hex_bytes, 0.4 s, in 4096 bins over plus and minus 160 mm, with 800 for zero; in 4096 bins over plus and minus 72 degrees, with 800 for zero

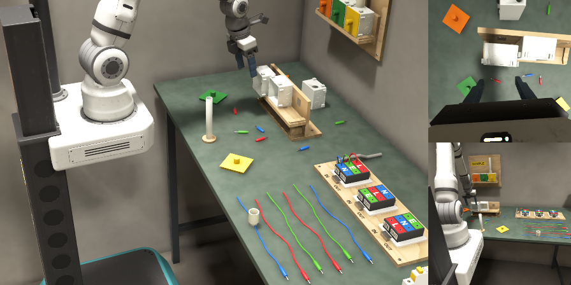R 109 856 1788, 21 98 7, 47 -4 -88, 69. Base. Camera 1015, 0 54 84, 100 0 0

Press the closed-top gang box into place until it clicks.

7D77FA8497FE8158DB604800800800
